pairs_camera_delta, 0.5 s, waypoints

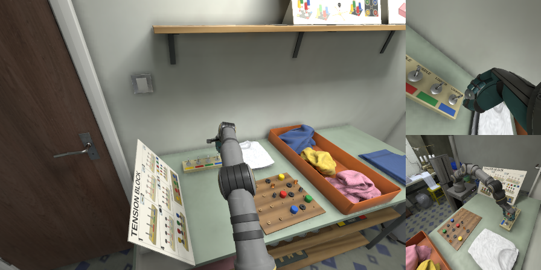R 85 77 911, 0 83 55, -6 -55 83, 21, tips 11 22 104, 20 56 106, 5 57 105. Base. Camera 1482, 0 -83 -56

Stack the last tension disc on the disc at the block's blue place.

position x=-3 y=+9 z=+11 rotation rx=+0.4 ry=-0.2 rz=-0.1 grip=-14 thumb thumb_x=+1 thumb_y=+10 thumb_z=-2 index index_x=-1 index_y=-5 index_z=-1 middle middle_x=+0 middle_y=-5 middle_z=-2
